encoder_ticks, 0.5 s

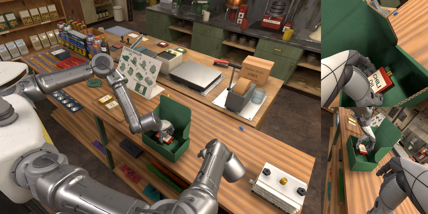R joints 80 89 -91 98 138 -44 -59, 606 -420 170, 4 8 -100, 47 88 9, 74, tips 9 -10 133, 16 112 134, 6 47 80, -11 43 71. L joints 103 12 -113 93 62 -66 128, 636 -130 84, -1 1 -100, -98 -20 1, 51, tips 13 -19 134, 24 -87 135, 7 -87 135, -12 -86 131. Torso joints 764. Base. Camera 153 -664 935, 48 58 -65, 77 -64 0
2959,3055,1010,3161,3622,1553,1374,74,9,-10,133,16,112,134,6,47,80,-11,43,71,3219,2182,759,3111,2757,1300,3503,51,13,-19,134,24,-87,135,7,-87,135,-12,-86,131,764,0,0,2048

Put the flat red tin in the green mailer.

2958,3056,1011,3161,3623,1552,1372,74,9,-10,133,16,112,134,6,47,80,-11,43,71,3154,2141,714,3055,2694,1327,3534,37,13,-36,131,24,-77,134,7,-82,135,-12,-84,131,765,0,0,2048
